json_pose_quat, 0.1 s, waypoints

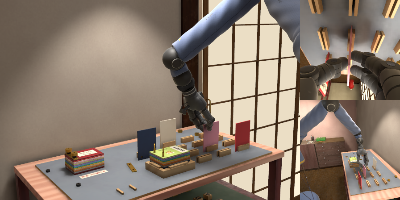R 405 -866 126, -36 -35 -87, 70 -72 0, 2, tips 0 -14 177, 15 10 179, -15 11 178. Base. Camera 377 673 552, 17 -97 -20, -99 -17 -2
{"arm": {"position": [0.405, -0.866, 0.126], "rotation": [0.096, 0.895, 0.363, -0.239], "gripper": 0.002, "thumb": [0.000, -0.014, 0.177], "index": [0.015, 0.010, 0.179], "middle": [-0.015, 0.011, 0.178]}, "base": [0.000, 0.000, 0.000]}

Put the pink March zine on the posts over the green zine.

{"arm": {"gripper": 0.000, "thumb": [0.000, -0.013, 0.176], "index": [0.015, 0.007, 0.178], "middle": [-0.015, 0.008, 0.178]}}
